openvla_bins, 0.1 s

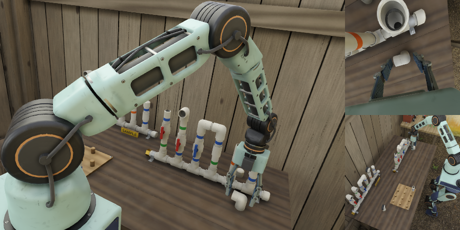R 236 275 767, -12 93 36, 84 28 -46, 71. Base. Camera 564, 12 -92 -37

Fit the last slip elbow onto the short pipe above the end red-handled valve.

127 130 129 128 128 129 70 128 128 128
